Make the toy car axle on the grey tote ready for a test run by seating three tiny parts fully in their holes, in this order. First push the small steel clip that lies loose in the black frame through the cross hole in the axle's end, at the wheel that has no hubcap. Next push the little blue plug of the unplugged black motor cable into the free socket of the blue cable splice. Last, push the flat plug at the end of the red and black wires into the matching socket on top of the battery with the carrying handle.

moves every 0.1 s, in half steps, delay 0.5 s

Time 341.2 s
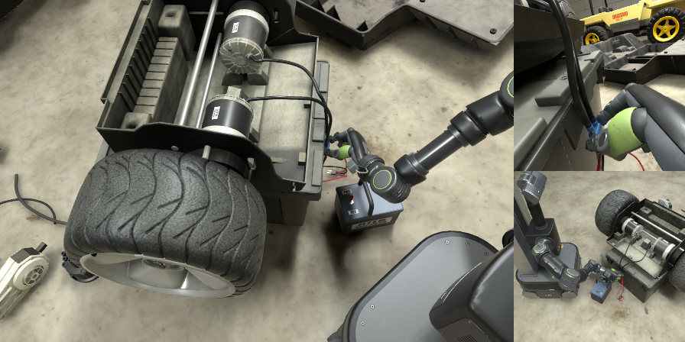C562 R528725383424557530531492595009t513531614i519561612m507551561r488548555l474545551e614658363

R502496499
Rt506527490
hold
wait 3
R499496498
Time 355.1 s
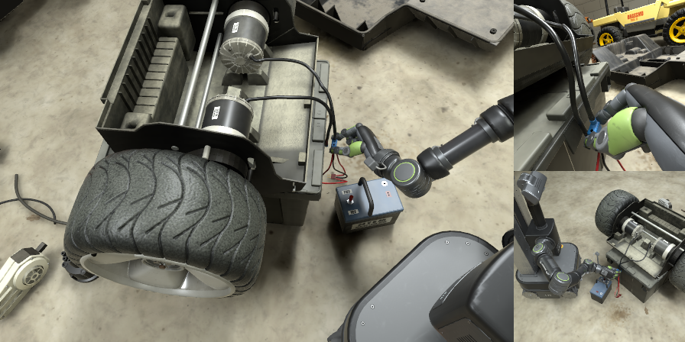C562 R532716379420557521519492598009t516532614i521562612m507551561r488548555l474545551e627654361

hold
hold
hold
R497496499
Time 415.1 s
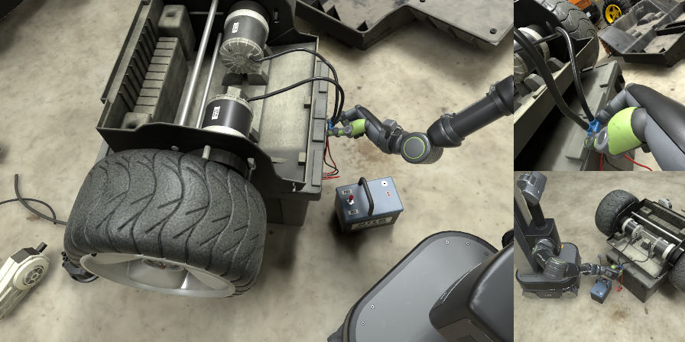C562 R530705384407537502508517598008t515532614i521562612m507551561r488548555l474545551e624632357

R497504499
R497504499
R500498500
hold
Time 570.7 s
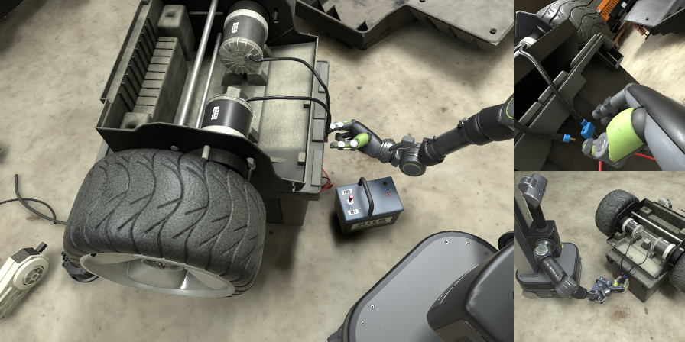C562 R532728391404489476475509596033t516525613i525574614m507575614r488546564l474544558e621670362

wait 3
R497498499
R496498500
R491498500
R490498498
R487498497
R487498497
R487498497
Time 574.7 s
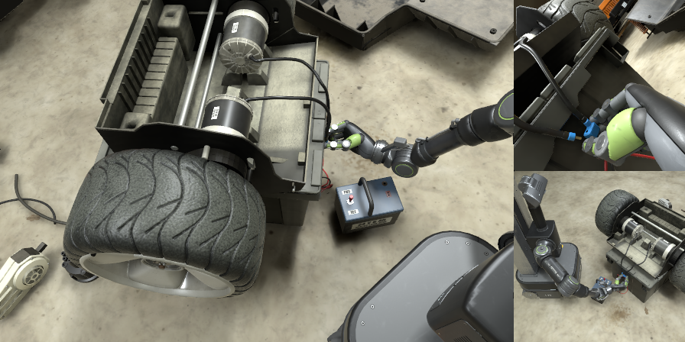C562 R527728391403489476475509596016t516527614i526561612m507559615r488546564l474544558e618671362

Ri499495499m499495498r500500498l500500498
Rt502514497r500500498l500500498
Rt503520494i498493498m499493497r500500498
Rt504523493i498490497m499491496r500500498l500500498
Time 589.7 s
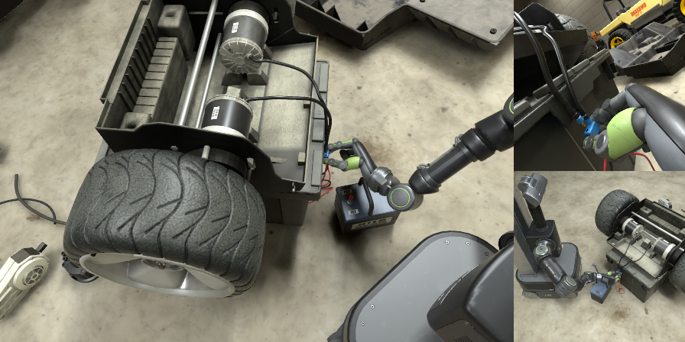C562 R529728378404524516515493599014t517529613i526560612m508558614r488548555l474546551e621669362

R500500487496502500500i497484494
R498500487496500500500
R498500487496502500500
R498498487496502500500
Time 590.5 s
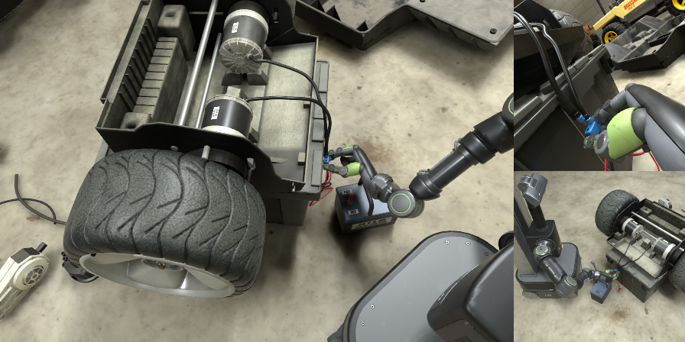C562 R528727373405525517518500598013t516530613i524561612m506558614r488548555l474546551e620670362

hold
hold
R499500498
Rt503532486i499484494m496485492
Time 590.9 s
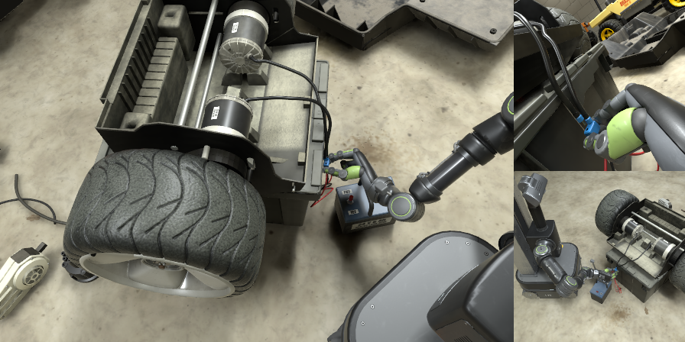C562 R528727371405526517519503598013t517530613i524561612m509558614r488548555l474546551e620670362

hold
hold
hold
R500496500
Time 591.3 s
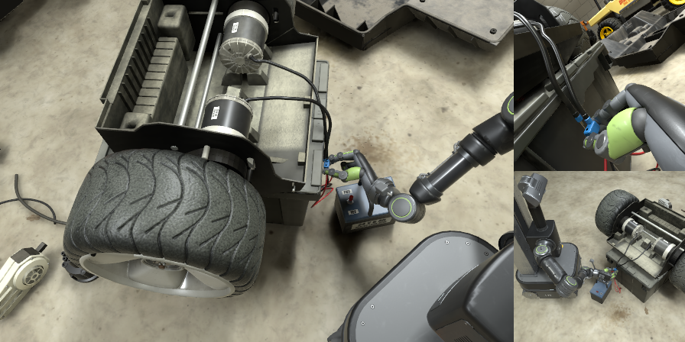C562 R528727370405526517519504598013t517530613i524561612m509558614r488548555l474546551e620670362

R500494500
R498492501
R498492501t502531486
Rt502528488i500484494m498486493
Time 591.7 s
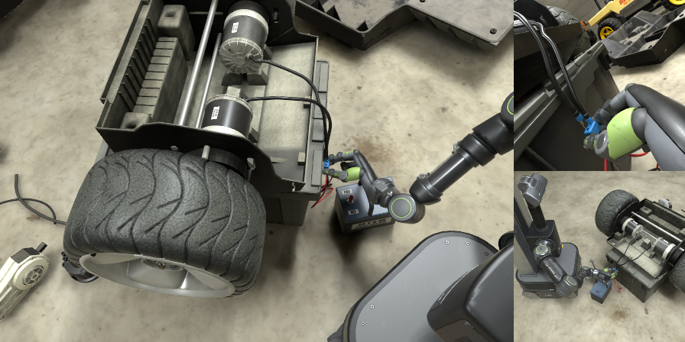C562 R528727370405526517519504598013t516530613i523561612m507558614r488548555l474546551e620670362

Rt501522492i501487496m498489495
Rt502524491m498488494
Rt503527489m498486493
Rt505530487i497488496m500485492
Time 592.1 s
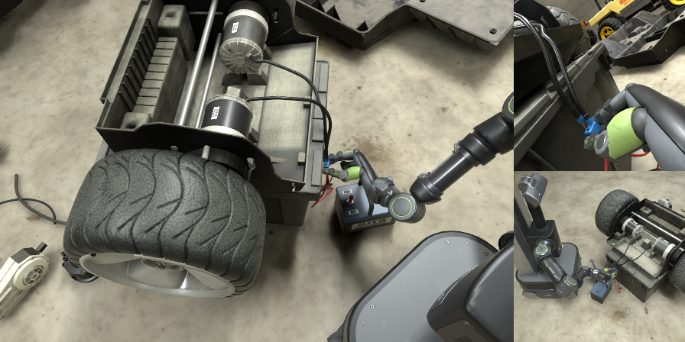C562 R528726370405526517519504598013t516530613i523561612m507558614r488548555l474546551e620669362

Rt505532486i496487496m499484492
Rm498484491
Rm500485492
hold
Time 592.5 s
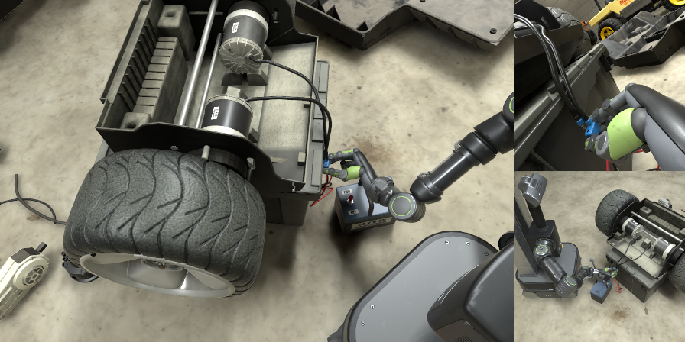C562 R528725370405526517519504598013t514530613i527560612m506558615r488548555l474546551e621669362

R499500498500506500500
R498498496500514500500
R497496495500520500500
R497496495502522499500t507532486i498486495m498484491
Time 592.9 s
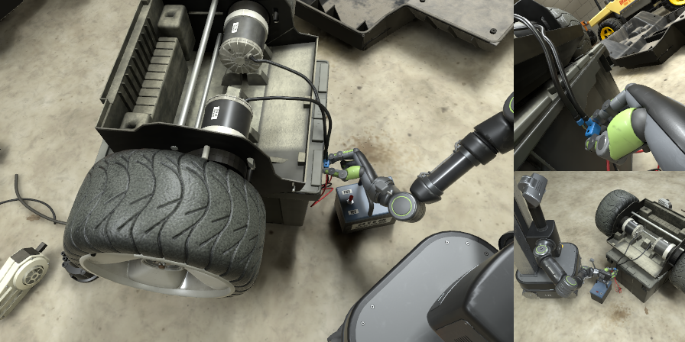C562 R528725370405526517519504598013t514530613i525560612m506558614r488548555l474546551e621669362

R496496496502518499500
hold
hold
Ri497487495m499485492
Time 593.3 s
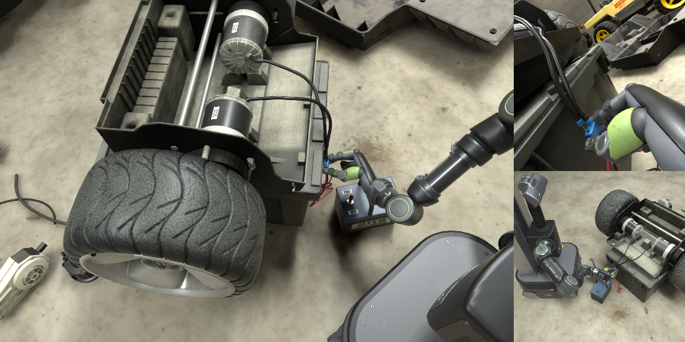C562 R528725370406526524526505596013t514530613i525560612m507558614r488548555l474546551e617670362

R500498500500500500500
hold
hold
Rt505526490i499490497m499488494
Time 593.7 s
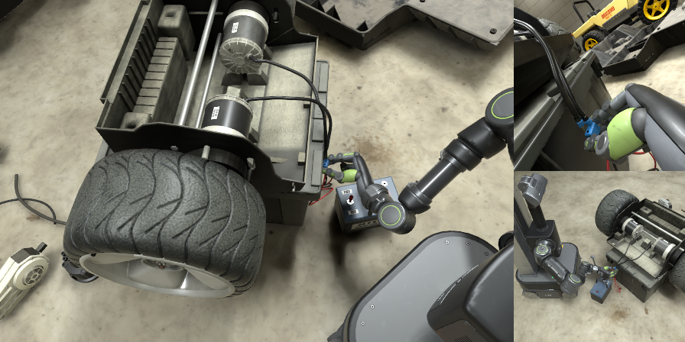C562 R528725370409526532534504594013t514529613i526559612m506558614r488548555l474546551e614672362

Rt505524491i499491497m499489495
hold
R499498498500504500500t505528489i498490497m496487493
R498498496500508500500t504525491i499492497m497488494
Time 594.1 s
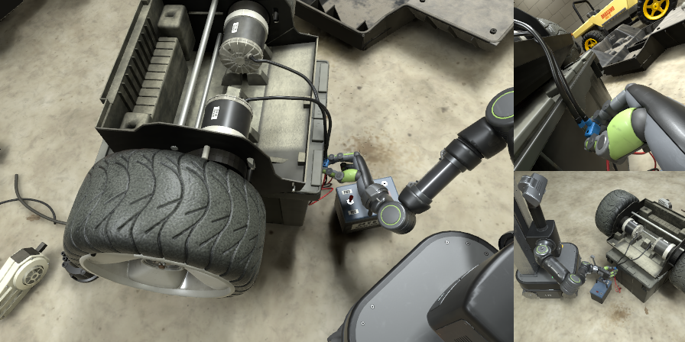C562 R528725370409526532534504594013t514529613i525559612m507558614r488548555l474546551e614672362

R498498496502510499500
R496496497502510499500
hold
Rt505527490m496487494
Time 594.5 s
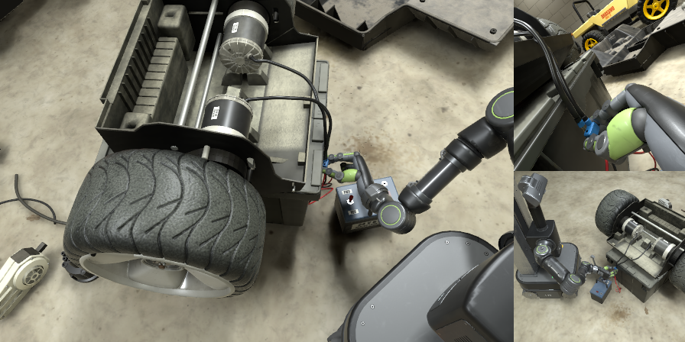C562 R528725370409526533535504594013t515529613i525559612m509557614r488548555l474546551e613672362

Rt505530488i498490497m496486493
Rt505526491i498493498m496488494
hold
Rm499490495
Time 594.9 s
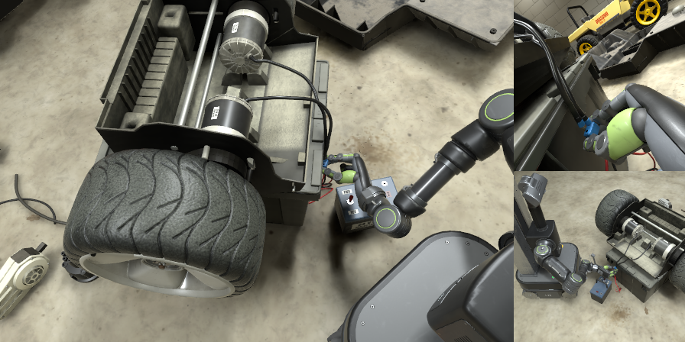C562 R527724369411526538541504591013t516528613i526559612m509557614r488548555l474546551e610673362

Rt504525491i498490497m502493497
hold
Rt503525491m500491496
hold
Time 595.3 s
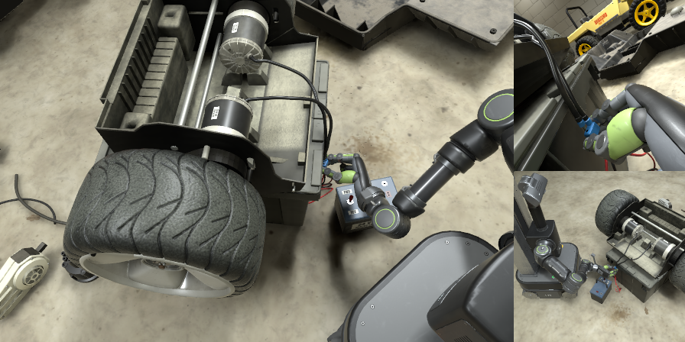C562 R527724369411526538541504591013t516529613i526560612m504557614r488548555l474546551e610673362

hold
R501500502501500502500
R502502504500500504500
R500502504501500506500
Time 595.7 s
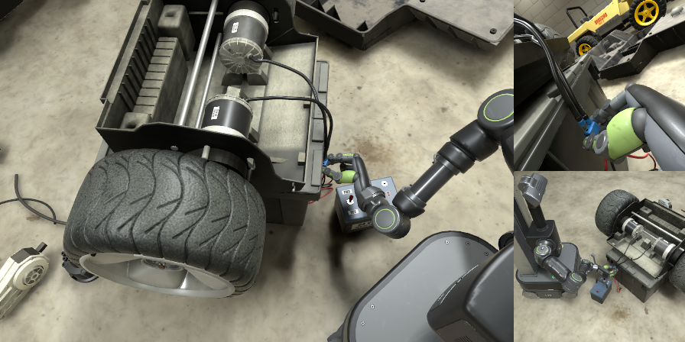C562 R527724369411526538541504591014t517529613i526560612m506557614r488548555l474546551e610673362

R499502503
hold
R500500500
Rt502524491m500490495
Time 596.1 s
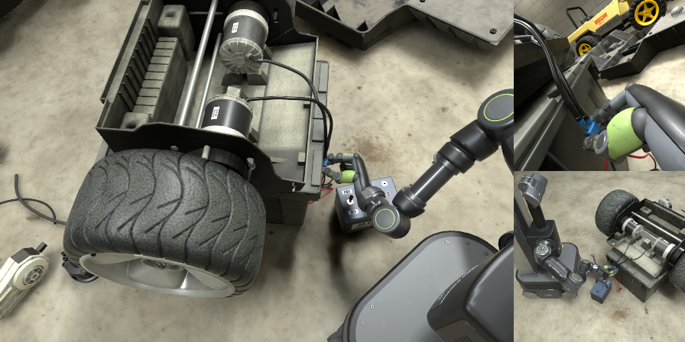C562 R527724370411525538540504591014t516529613i526560612m506558614r488548555l474546551e610674362

hold
hold
hold
hold
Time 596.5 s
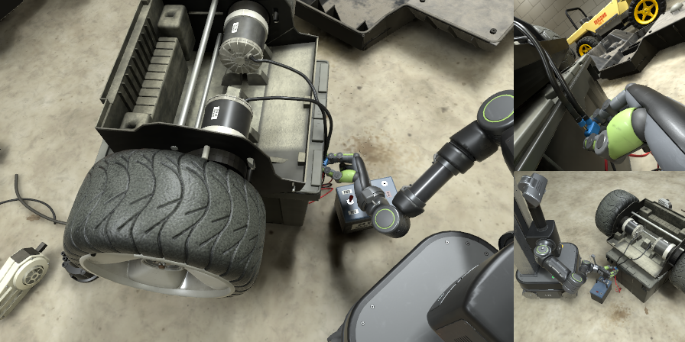C562 R527725370410523538540505591014t516529613i526560612m506558614r488548555l474546551e610674362

R500498500
R500496500
R500496500501500502500
hold
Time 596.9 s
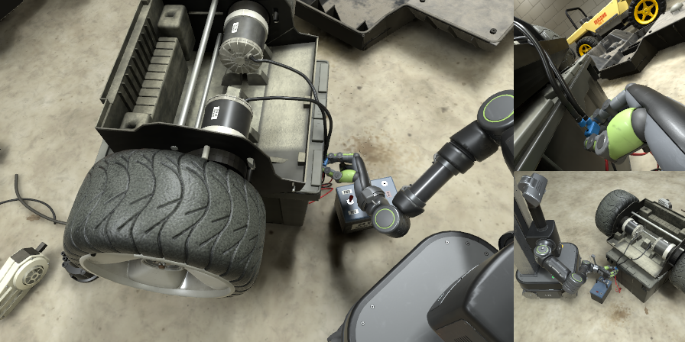C562 R527725370410523538540505591014t515529613i526560612m507558615r488548555l474546551e610674362

hold
hold
hold
R500500500505504502500
R498500501513506503500
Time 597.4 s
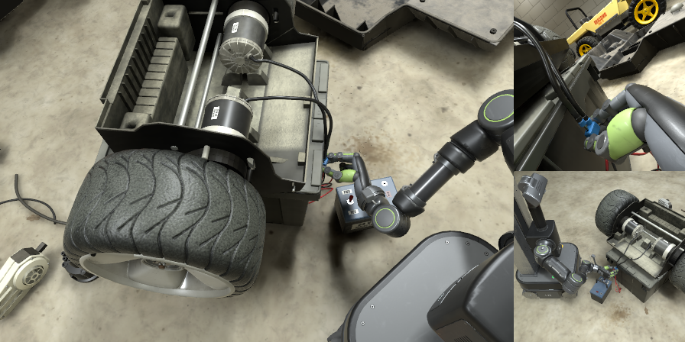C562 R527724371410522538540505591014t515529613i526560612m507558615r488548555l474546551e611674362

R498502501518508504500
R499502503518508504500
R499502503516508505500
R498500501516508505500
hold
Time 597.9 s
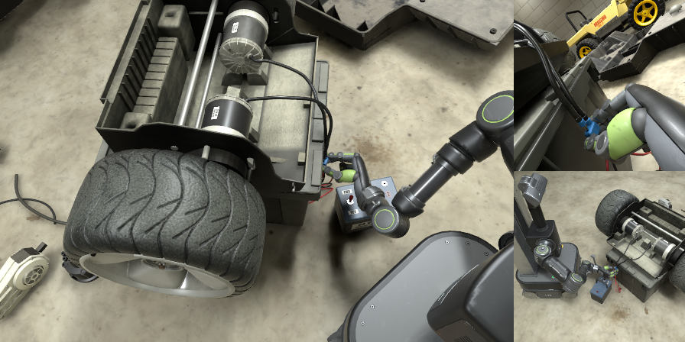C562 R527724371411520541542502591014t515529613i526560612m507558615r488548555l474546551e609675362

hold
hold
hold
hold
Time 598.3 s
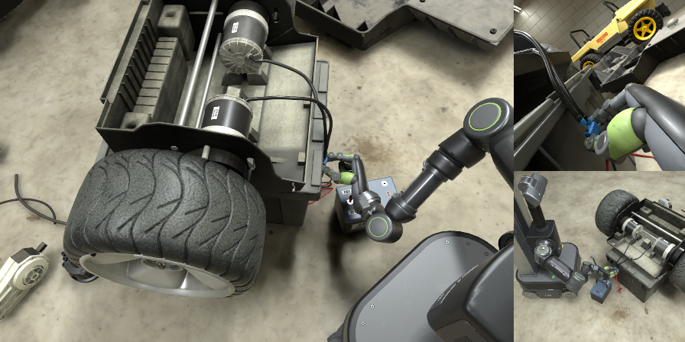C562 R527725371413511548547493588014t515529613i526560612m507558615r488548555l474546551e604679360

R502498499502496499500
R503496501502494499500
Rt504525491i498489497m499488494
R500498500500498500500t504524491m499489494
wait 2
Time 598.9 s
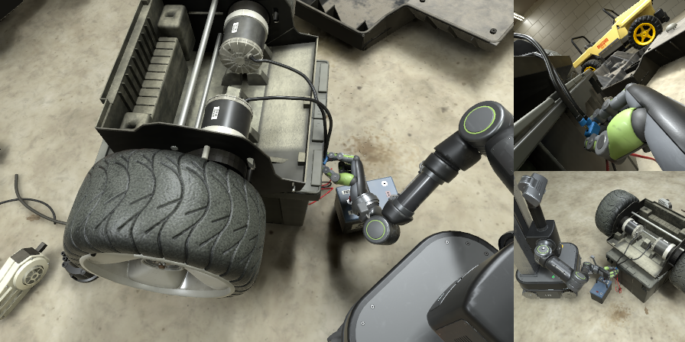C562 R527725371413510548548492588014t515529613i526560612m507558614r488548555l474546551e604679360

hold
R502498499
R501498497
R501496493
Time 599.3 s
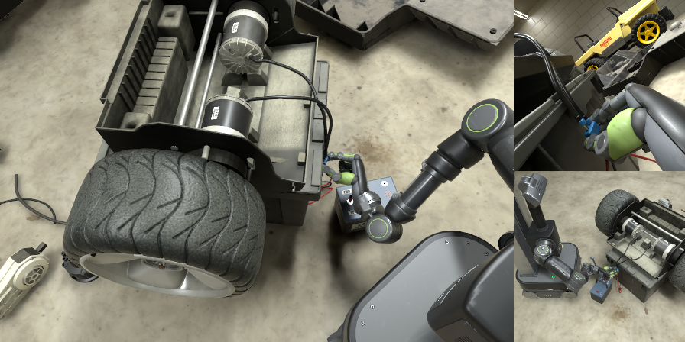C562 R527724371412510546545491589013t516529613i526560612m507558614r488548555l474546551e604678361

R502494490497500499500
R502494490
R501492493498498501500
R500490496498498501500
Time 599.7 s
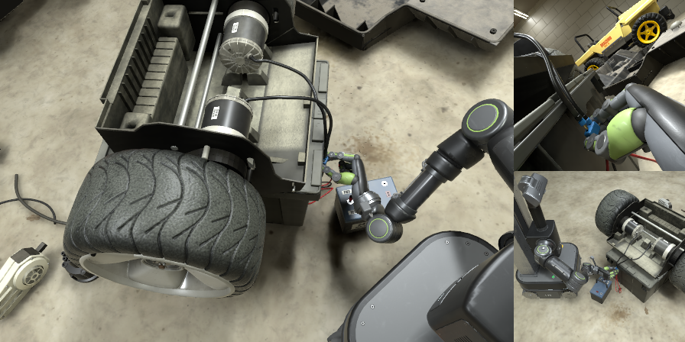C562 R527724371412510546545492589014t516529613i526560612m507558614r488548555l474546551e605678361

R501486497
R499488498498500501500
R499490498
R499492498
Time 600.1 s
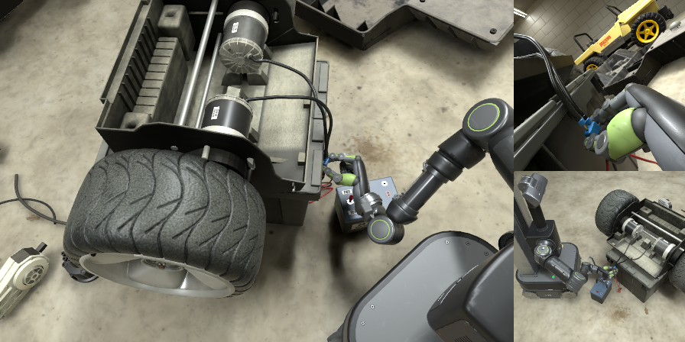C562 R528724370412511546545493589014t516529613i526560612m507558614r488548555l474546551e605678361

R500494500500500500500
R500498500
hold
hold
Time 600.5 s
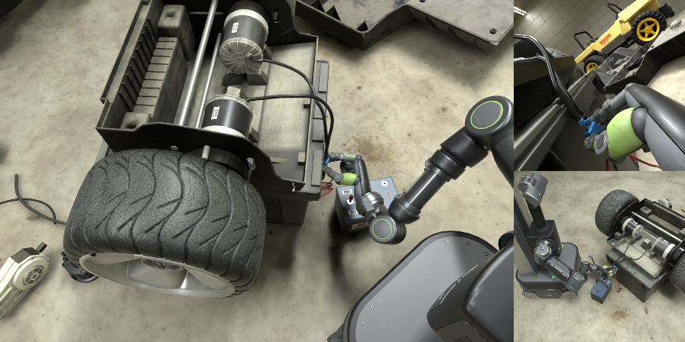C562 R528721369411512545544494589014t516529613i526560612m507558614r488548555l474546551e606677361

hold
hold
hold
hold
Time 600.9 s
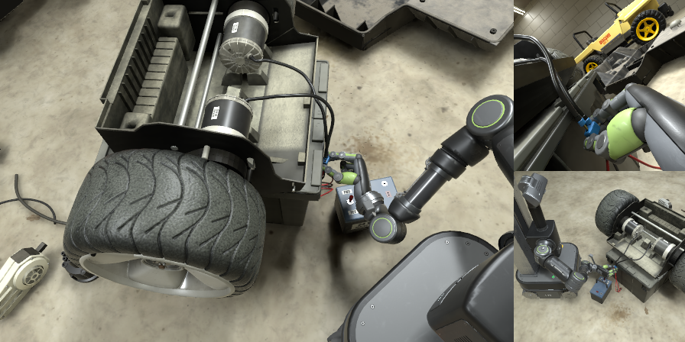C562 R528721369411512545544494589014t516529613i526560612m507558614r488548555l474546551e606676361

hold
R499498498
R498498496
R497498495e501508497
R496500493
R497500495
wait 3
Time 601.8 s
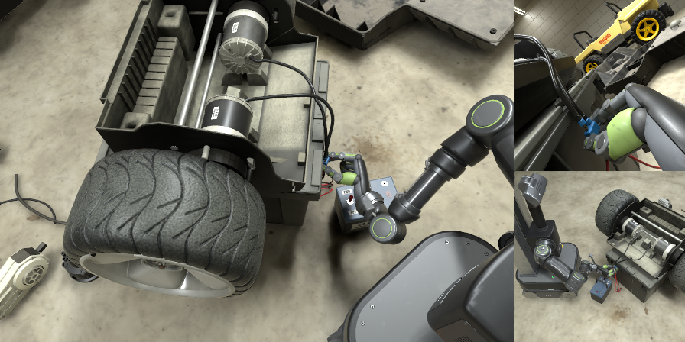C562 R527721369411512545544494589014t516529613i526560612m507558614r488548555l474546551e606677361

hold
hold
hold
R500496500
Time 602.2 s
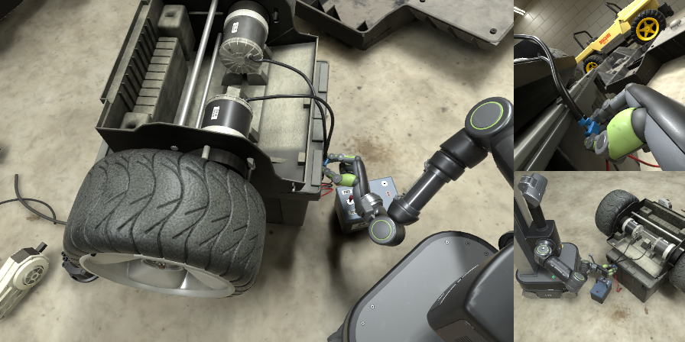C562 R527721368411512545544494589014t516529613i526560612m507558614r488548555l474546551e606677361

R499494498
R499494498
R500494500
R500498500t503527490i498488496
Rm498488494
hold
Rm500488495
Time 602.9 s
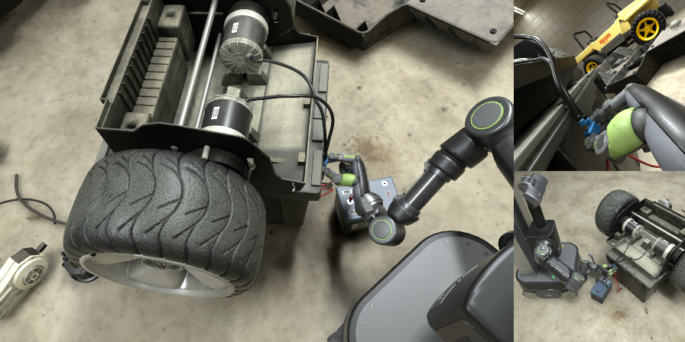C562 R527721368411512545544494589014t516529613i526560612m507558614r488548555l474546551e606677361

Rt505527489m503490496
hold
Rt504524492i498489497
hold
